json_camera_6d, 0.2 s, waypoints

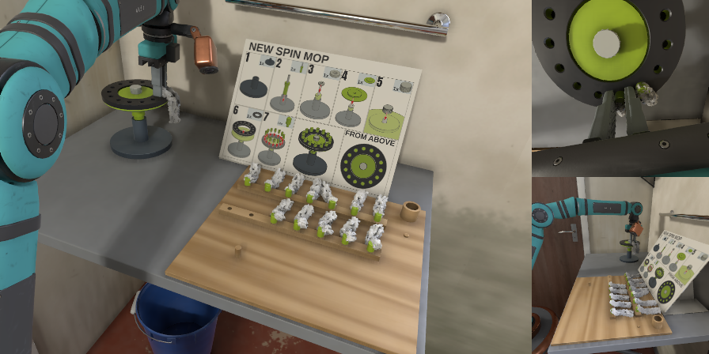R -253 -209 966, -12 82 57, 19 -54 82, 13. Camera 545, 7 -83 -56
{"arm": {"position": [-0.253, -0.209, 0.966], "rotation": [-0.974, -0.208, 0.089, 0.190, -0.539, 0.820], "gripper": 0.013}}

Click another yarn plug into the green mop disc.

{"arm": {"position": [-0.254, -0.211, 0.967], "rotation": [-0.979, -0.192, 0.066, 0.162, -0.543, 0.824], "gripper": 0.023}}
